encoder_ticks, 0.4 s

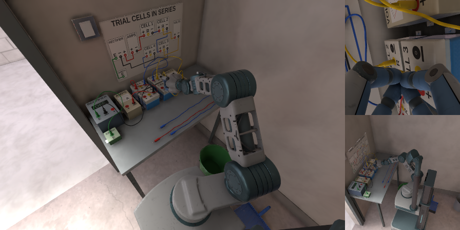R joints 112 -96 40 93 -13 -13 -140, 642 -268 122, 87 -3 -48, -28 78 -56, 4, tips 0 -14 156, 8 0 154, 0 9 154, -12 0 156. Torso joints 530. Base. Head -34 50. Camera 4 120 697, 53 -36 -77, -56 -83 0
3326,956,2509,3103,1904,1897,458,4,0,-14,156,8,0,154,0,9,154,-12,0,156,530,0,0,2048,1662,2617

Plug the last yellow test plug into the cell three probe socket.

3326,957,2516,3104,1903,1889,455,0,0,16,134,-29,0,120,0,-29,120,30,0,118,530,0,0,2048,1662,2617
